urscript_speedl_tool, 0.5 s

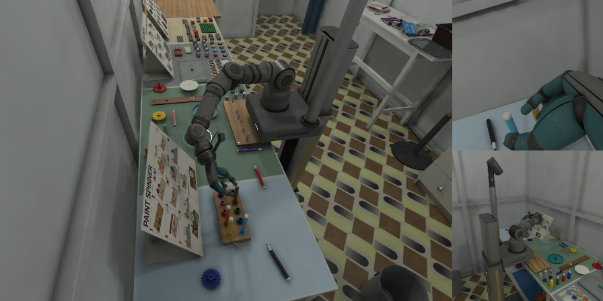R 52 653 426, 82 51 -26, -32 2 -95, 17, tips 13 19 105, 13 59 105, 6 37 62. Base. Camera 858, 4 74 67, 100 -5 0

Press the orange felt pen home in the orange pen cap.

speedl(in_tool([-0.041, 0.054, 0.031, -0.21, -0.22, 0.14]), a=5)
rq_move(200)
set_thumb([0.000, 0.000, 0.000])
set_index([0.000, 0.000, 0.000])
set_middle([0.000, 0.000, 0.000])
set_base([0.000, 0.000, 0.000])
